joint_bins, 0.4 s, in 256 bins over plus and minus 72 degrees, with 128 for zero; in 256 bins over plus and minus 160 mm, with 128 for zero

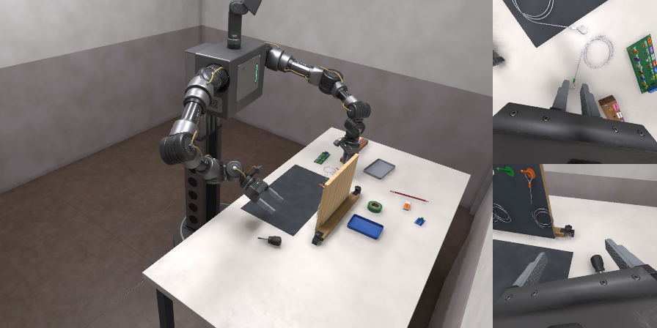R joints 55 70 -121 124 58 -42 -140, 488 -406 124, 91 0 -41, 11 -96 25, 110. L joints 80 9 -98 52 -76 -2 -7, 624 157 59, 0 0 -100, -64 77 0, 22. Torso joints 790. Base. Camera 875 -1486 1031, -37 76 -54, 88 47 6

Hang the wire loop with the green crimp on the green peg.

128 128 128 128 128 128 128 254 127 125 115 124 138 136 131 52 127 128 128 128
